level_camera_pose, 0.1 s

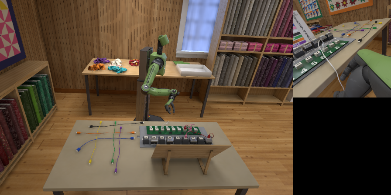R 297 918 1430, 33 68 -65, -88 -2 -47, 16, tips 15 25 124, 15 68 126, 7 44 74, -10 40 66. Base. Camera 1801, 3 47 88, 100 -6 0
R574730607533568435412498453016t500500500i500500500m500500500r500500500 B500500500

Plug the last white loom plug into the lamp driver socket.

R574736607533568434412497453015
